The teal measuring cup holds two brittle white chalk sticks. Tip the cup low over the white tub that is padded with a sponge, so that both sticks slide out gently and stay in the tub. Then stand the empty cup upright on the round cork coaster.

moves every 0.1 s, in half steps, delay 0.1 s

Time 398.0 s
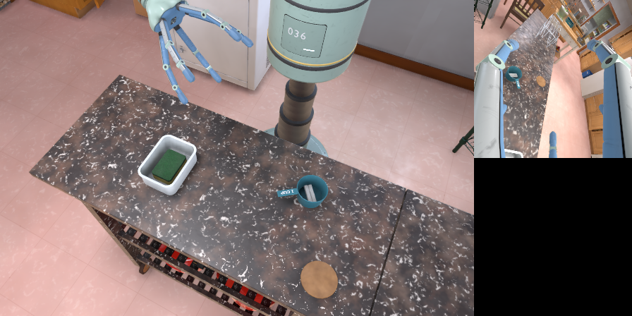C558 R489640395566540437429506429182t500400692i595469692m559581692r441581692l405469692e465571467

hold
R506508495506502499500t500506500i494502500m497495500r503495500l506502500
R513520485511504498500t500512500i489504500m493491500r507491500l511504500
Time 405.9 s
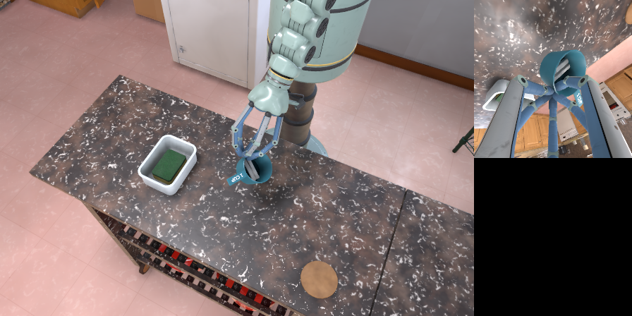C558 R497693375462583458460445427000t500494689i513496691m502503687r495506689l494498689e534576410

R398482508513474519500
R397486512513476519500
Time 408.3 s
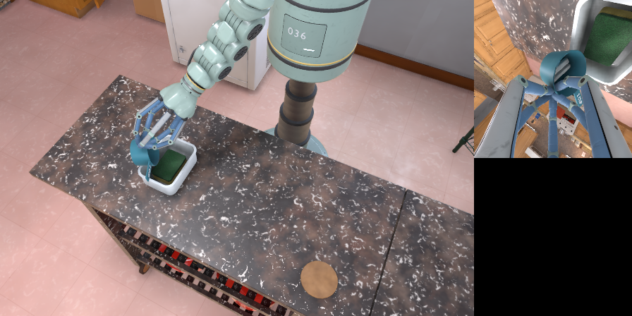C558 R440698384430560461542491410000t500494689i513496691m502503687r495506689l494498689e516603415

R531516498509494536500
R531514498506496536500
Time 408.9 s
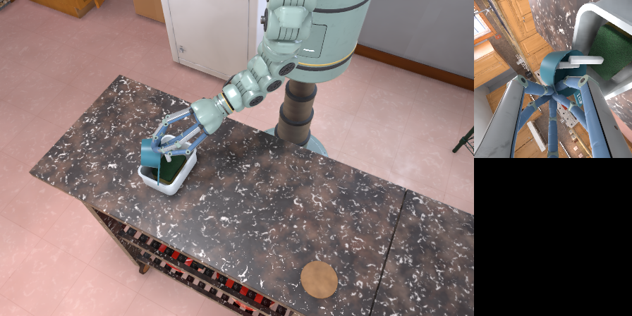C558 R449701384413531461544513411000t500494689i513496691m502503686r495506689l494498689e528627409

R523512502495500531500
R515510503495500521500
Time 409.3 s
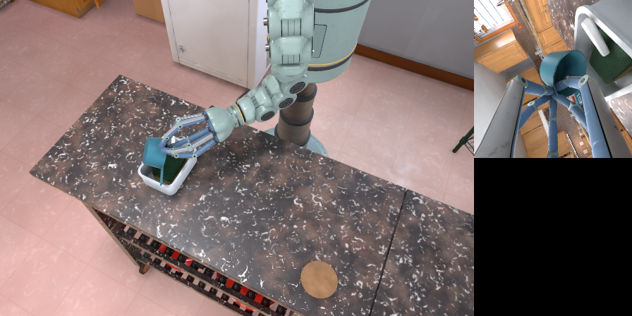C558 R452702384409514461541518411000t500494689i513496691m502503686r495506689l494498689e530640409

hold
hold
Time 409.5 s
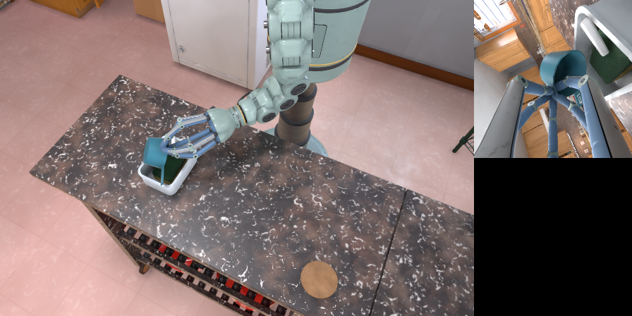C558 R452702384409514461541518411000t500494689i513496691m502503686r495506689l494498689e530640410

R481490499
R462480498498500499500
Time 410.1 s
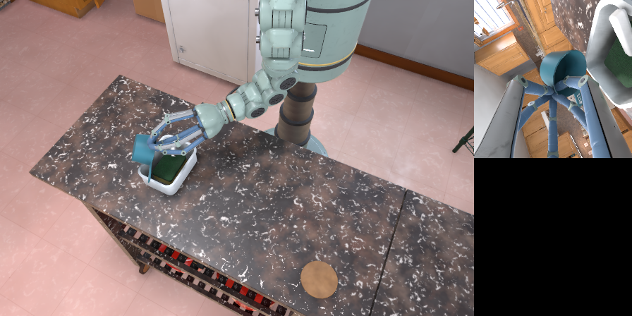C558 R443696384409518462540511409000t500494689i513496691m502503686r495506689l494498689e524631409

R480476503481514472500
R491476496481516472500
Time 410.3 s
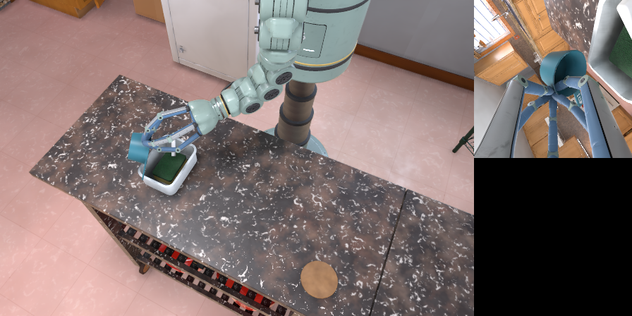C558 R441694385410525465536500407000t500494689i513496691m502503686r495506689l494498689e524624408

R504480491479516470500
R520482480479516470500
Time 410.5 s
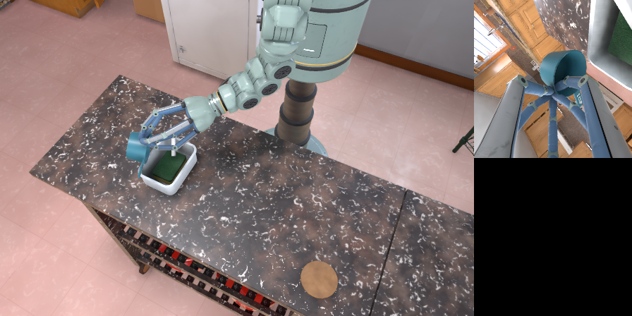C558 R441693384411532468530489405000t500494689i513496691m502503686r495506689l494498689e525617406

R538486471481514469500
R554488460481514469500e552438483
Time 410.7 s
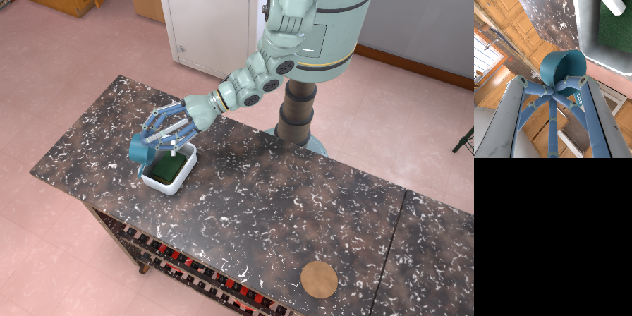C558 R445692381413539470523479405000t500494689i513496691m502503686r495506689l494498689e529611404

R567490452479516470500
R576492446479516470500
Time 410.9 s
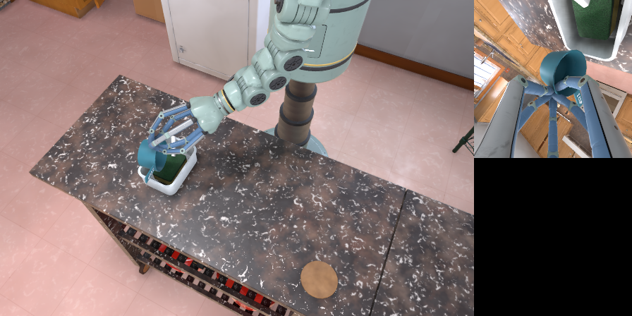C558 R452691376416546472515470406000t500494689i513496691m502503686r495506689l494498689e536605402

R581500445481514469500
R584502445481514469500
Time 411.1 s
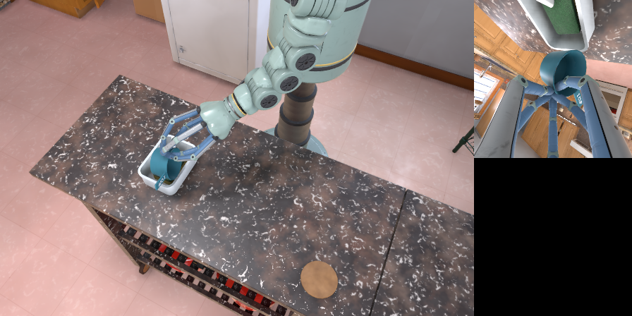C558 R461691371420553473506462408000t500494689i513496691m502503686r495506689l494498689e541600400

R584508445479514470500
R584516445479514470500
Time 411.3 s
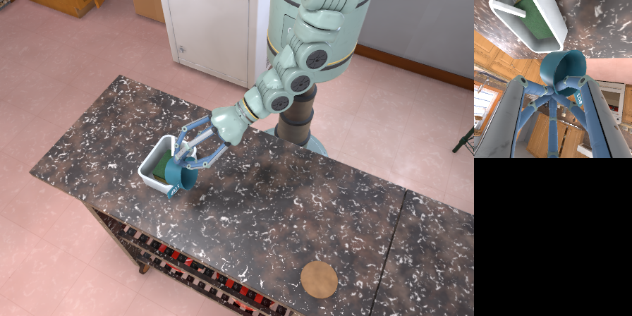C558 R473693363426561472494453412000t500494689i513496691m502503686r495507689l494498689e545596397

R584518445478514469500
R587520444479514468500
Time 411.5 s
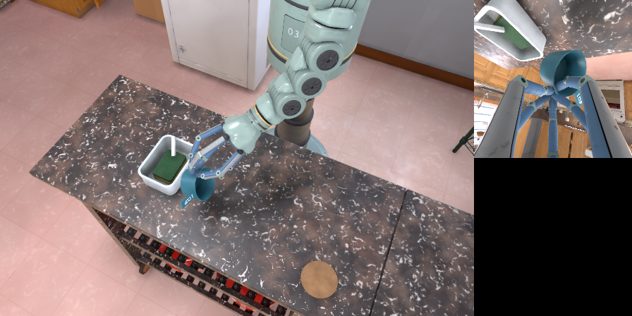C558 R480695359430565471486448415000t500494689i513496691m502503686r495507689l494498689e548594396

R589522445481514469500
R586524446479514470500
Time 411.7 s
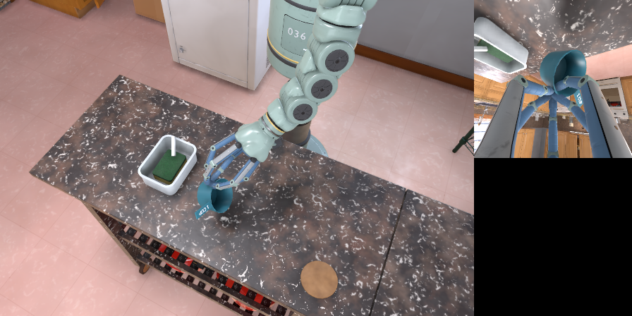C558 R490697353436571470476445420000t500494689i513496691m502503686r495507689l494498689e550593394

R587526444478512469500
R587528444478512469500
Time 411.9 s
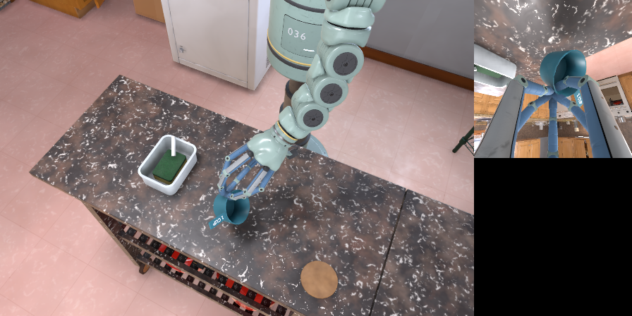C558 R499701347442575468466442427000t500494689i513496691m502503686r495507689l494498689e553594392

R587528444479512470500
R587530444479512470500
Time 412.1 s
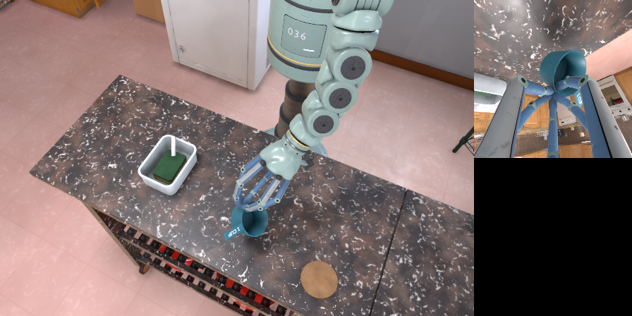C558 R509704341448578465456441433000t500494689i513496691m502503686r495507689l494498689e556595390

R589530445479514470500
R589534448479512470500
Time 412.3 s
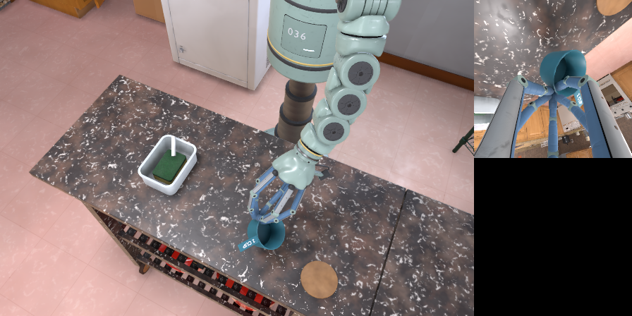C558 R519707335455581462446441440000t500494689i513496691m502503686r495507689l494498689e558597389

R583534449478512469500
R577532452478512469500
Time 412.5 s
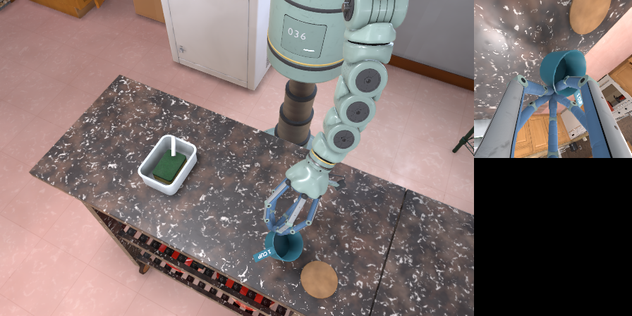C558 R528711329462582457437443447000t500494689i513496691m502503686r495507689l494498689e561601388

R565534461478514469500
R556538467478514469500
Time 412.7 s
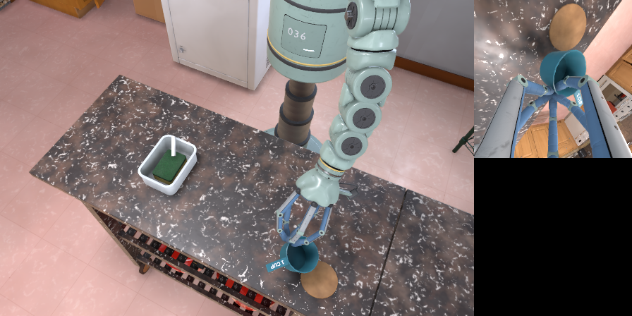C558 R536715324468582453428446455000t500494689i513496691m502503686r495507689l494498689e562604387

R543540474478512469500
R533538482478512472500
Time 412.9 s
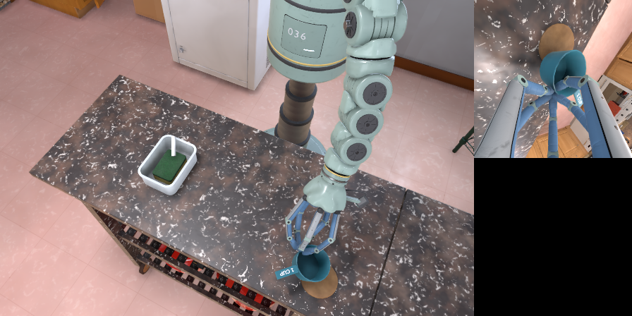C558 R541719321474581448421451464000t500494689i513496691m502503686r495507689l494498689e561609388

R522536494483510476500e440560538
R514528495487506481500e438556542
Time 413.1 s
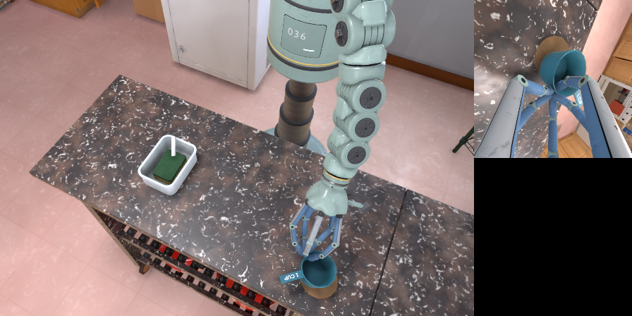C558 R544723319478580444415456470000t500494689i513496691m502503686r495507689l494498689e557615391

R507518500491504486500e456536527
R503508500
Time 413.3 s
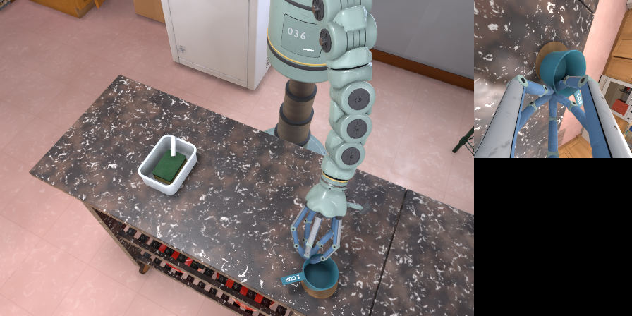C558 R546724319481579442412460473000t500494689i513496691m502503686r495507689l494498689e552619394

R500508503
R497502500498498499500
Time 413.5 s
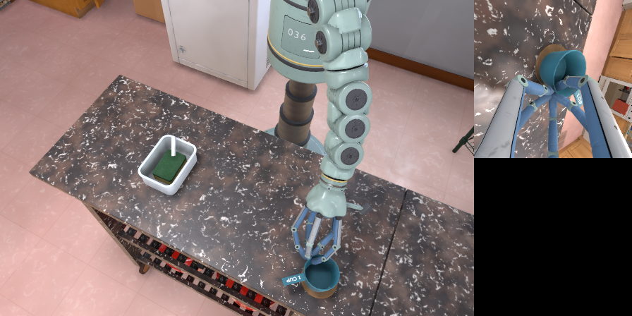C558 R546725319482579442412460474000t500494689i513496691m502503686r495507689l494498689e552620394

hold
hold
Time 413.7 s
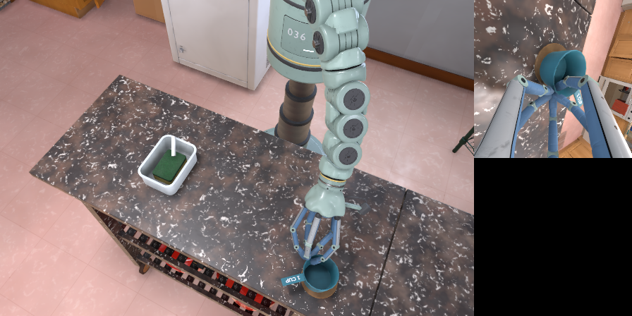C558 R545725319482579441412460473000t500494689i513496691m502503686r495507689l494498689e551620395

R500500500
R499500502
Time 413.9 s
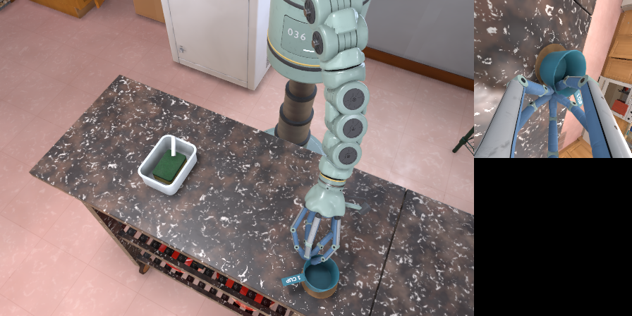C558 R545725319482579441412460473000t500494689i513496691m502503686r495507689l494498689e551620395

Rt500507496i480506490m496494496r508490493l513504493
Rt500493500i496501496m504506501r499502499l497499499
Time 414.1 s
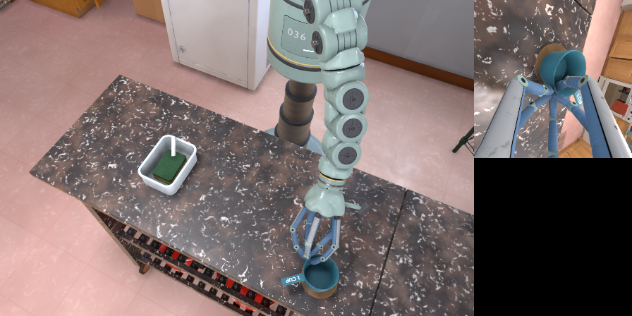C558 R545725319482579441412460473000t500494689i513496691m502503686r495507689l494498689e551620395

Rt500477502i514496499m515520504r488516502l479493502
Rt500473503i520494500m518525505r485520503l474491503
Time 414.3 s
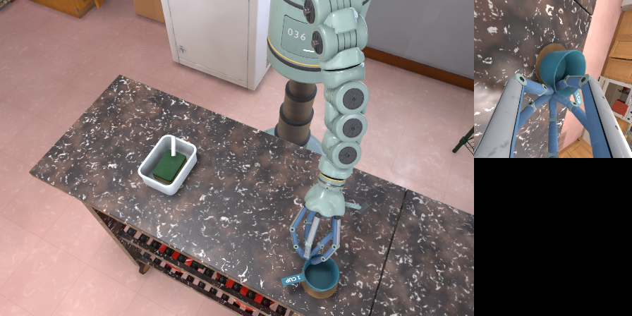C558 R545725319482579441412460473015t500485689i517494690m507509687r492512689l488496689e551620395

Rt500478503i519494501m517523505
Rt500492501i509497501m507509502
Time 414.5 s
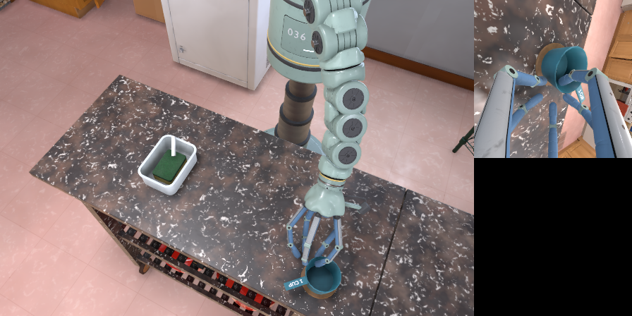C558 R545725319482579441412460473054t500466691i532490691m520527691r481526691l470490691e551620395

Rt500499500i502499500m501501500
Ri499500500
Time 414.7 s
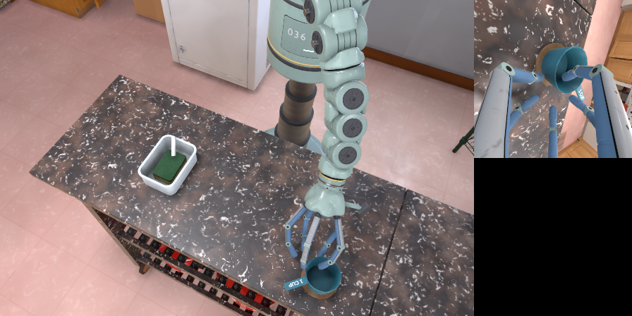C558 R545725319482579441412460473057t500465691i534489691m521529691r480527691l467489691e551620395

R502494501
R501482506i499500500
R502464511
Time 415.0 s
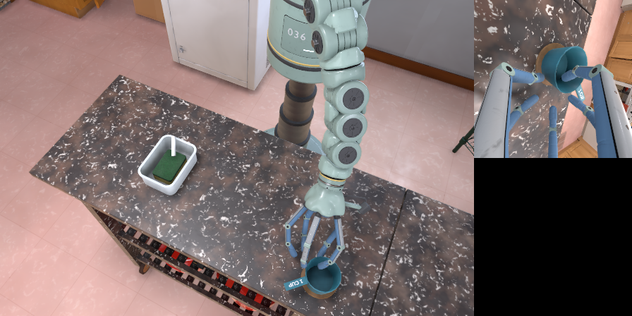C558 R546724320483579441412460473057t500465691i534489691m521529691r480527691l467489691e551619396

R502444514
R506430519
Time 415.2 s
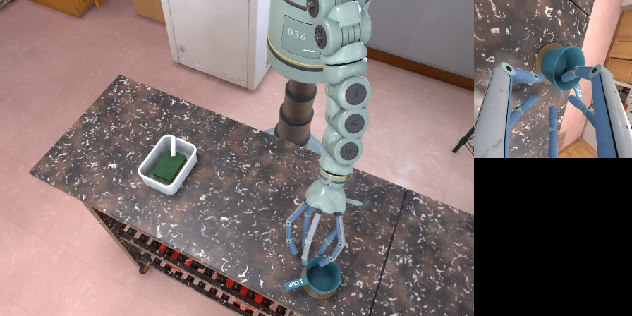C558 R546720321483579441412460473057t500465691i533489691m521528691r480527691l467489691e554613397

R507424532
R508432537e562426530
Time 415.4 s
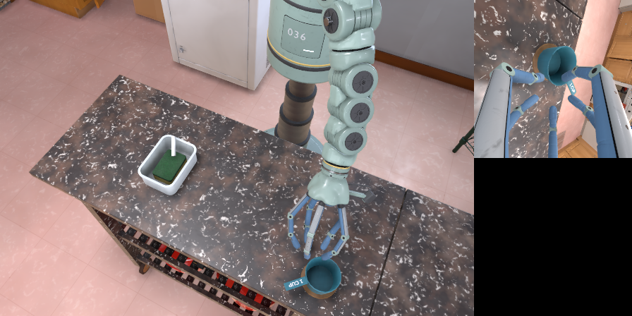C558 R547713324483579441412460473057t500465691i533489691m521528691r480527691l467489691e559605401

R505450534e555446523
R508468526e544464517
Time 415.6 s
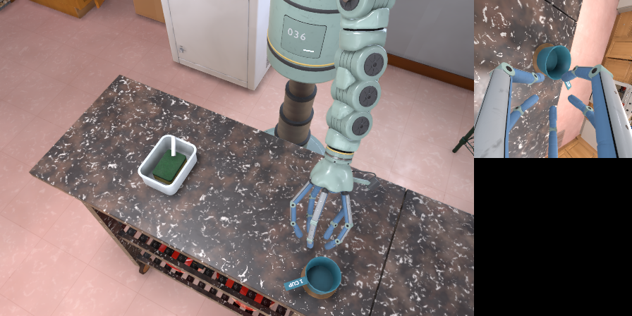C558 R547706328483578440412460473057t500465691i533489691m521528691r480527691l467489691e564599404

R504484515
hold
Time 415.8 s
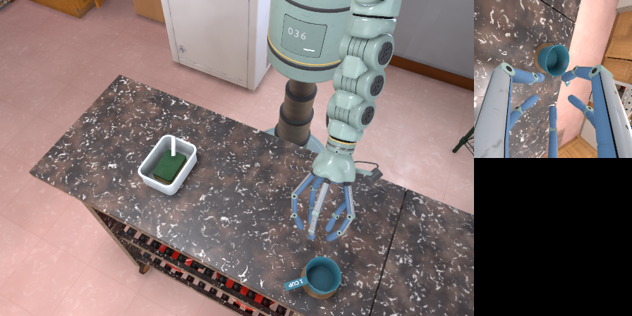C558 R548703331483579441412460473057t500465691i533489691m521528691r480527691l467489691e567597405

R501500498502500501500
hold
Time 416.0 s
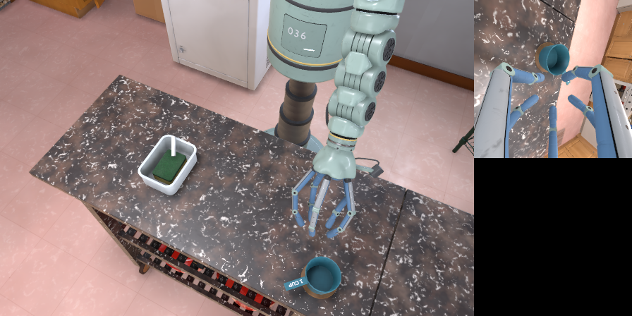C558 R548703331483579441412460473057t500465691i533489691m521528691r480527691l467489691e567597405

hold
R492492504
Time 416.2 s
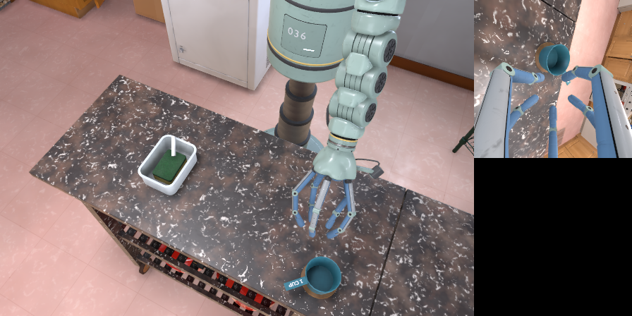C558 R548703331482579441412460473057t500465691i533489691m521528691r480527691l467489691e567596405

R483488510500502500500
R478486514
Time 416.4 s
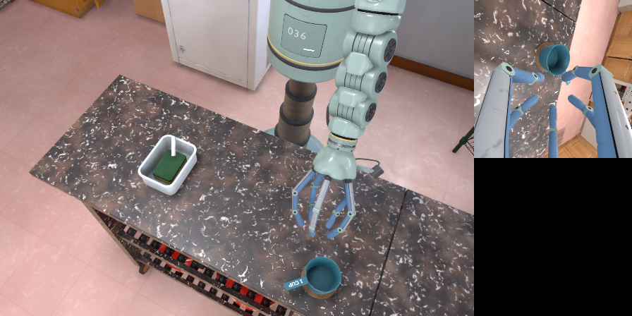C558 R547702331482579441412460473057t500465691i533489691m521528691r480527691l467489691e568595405

R477488518498502499500e508488506
R473488520498504499500e515490506
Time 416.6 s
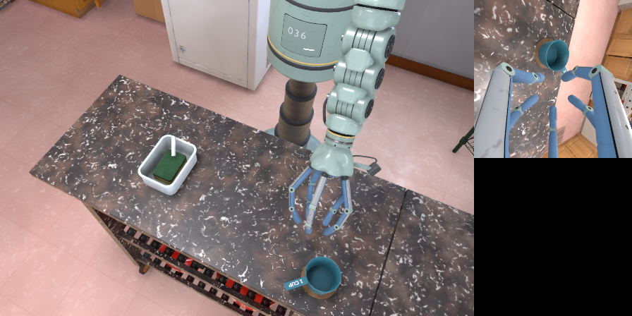C558 R544700332481579441412460474057t500465691i533489691m521528691r480527691l467489691e567594405

R471482526e518480506
R467470528501504498500e510464497
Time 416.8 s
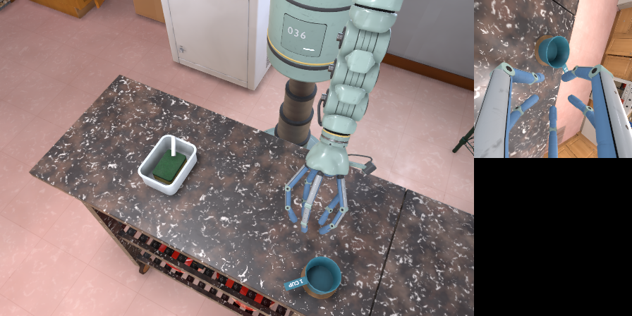C558 R541700334480578441412459475057t500465691i533489691m521528691r480527691l467489691e568594406

R468478531504506498500
R474484526
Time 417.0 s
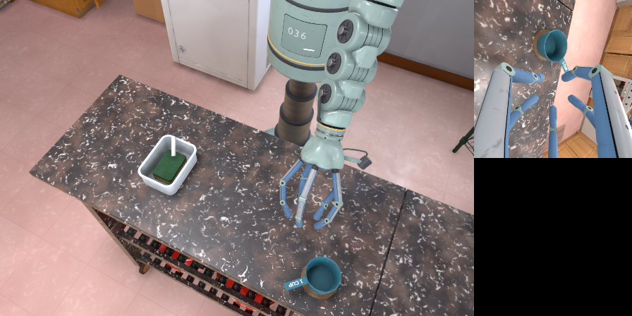C558 R538698337481579442411461476057t500465691i533489691m521528691r480527691l467489691e568590405

R466478523499504502500
R441470537500506500500
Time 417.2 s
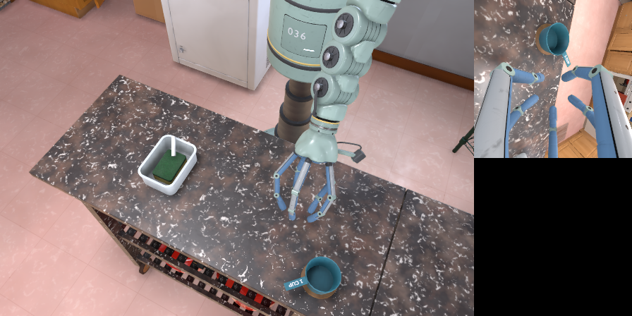C558 R536696339480579442411461477057t500465691i533489691m521528691r480527691l467489691e567587405

R421462552503510500500
R417458554502510501500
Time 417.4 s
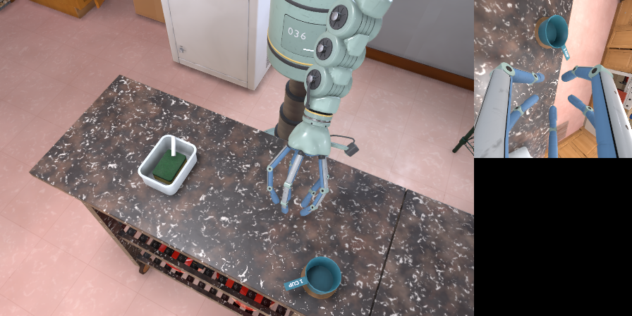C558 R528692344479579443410461479057t500465691i533489691m521528691r480528691l467489691e561582405

R417460556502510501500
R416464558503510500500
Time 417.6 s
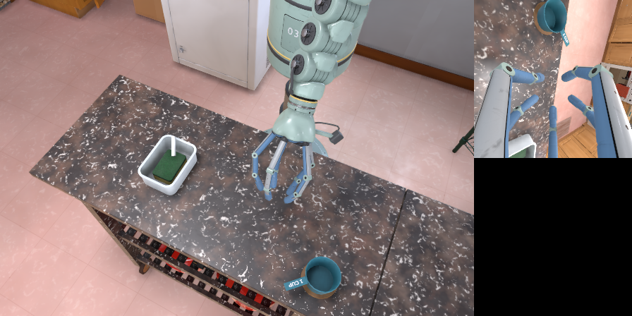C558 R519688350477580444410461482057t500465691i533489691m521528691r480528691l467489691e555577407

R414462554500510500500
R413464556502510501500e438462532
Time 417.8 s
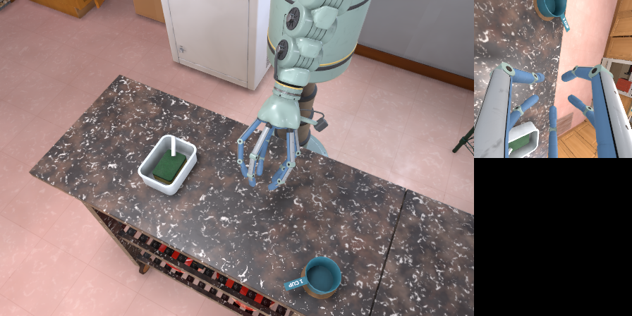C558 R510684356475580445409462485057t500465691i533489691m521528691r480528691l467489691e547572410

R414468558503512500500e437464533
R413466556503512500500
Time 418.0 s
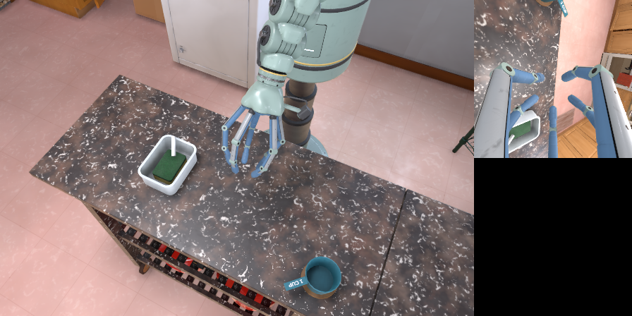C558 R501680362474580447408462488057t500465691i533489691m521528691r480528691l467489691e540568413

R412468557502510501500
R412472557502510501500
